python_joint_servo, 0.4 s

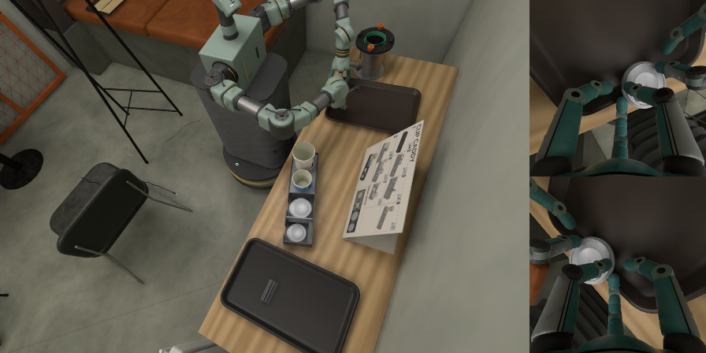R joints 93 20 -96 90 -92 73 -55, 503 38 33, -9 45 -89, 14 -88 -45, 20, tips 0 -18 146, 16 9 146, -17 2 146. L joints 104 43 -109 111 -99 68 -29, 483 135 39, 8 -33 -94, 26 -91 34, 19, tips 0 18 147, 15 -9 147, -17 -2 145. Torso joints 235. Base. Camera 728 -871 1130, -31 35 -89, 90 42 -15
right.servo_j([1.615, 0.356, -1.684, 1.568, -1.609, 1.271, -0.963])
right.gripper.move(0.020)
right.move_thumb(0.000, -0.018, 0.146)
right.move_index(0.016, 0.009, 0.146)
right.move_middle(-0.017, 0.002, 0.146)
left.servo_j([1.821, 0.759, -1.910, 1.945, -1.720, 1.188, -0.505])
left.gripper.move(0.019)
left.move_thumb(0.000, 0.018, 0.147)
left.move_index(0.015, -0.009, 0.147)
left.move_middle(-0.017, -0.002, 0.145)
torso.move(0.235)
base.move(0.000, 0.000, 0.000)

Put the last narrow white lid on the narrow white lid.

right.servo_j([1.675, 0.413, -1.699, 1.754, -1.742, 1.210, -0.697])
right.gripper.move(0.045)
right.move_thumb(0.000, -0.031, 0.146)
right.move_index(0.027, 0.015, 0.147)
right.move_middle(-0.028, 0.013, 0.147)
left.servo_j([1.921, 0.872, -1.931, 2.085, -1.748, 1.206, -0.480])
left.gripper.move(0.020)
left.move_thumb(0.000, 0.019, 0.146)
left.move_middle(-0.016, -0.006, 0.147)
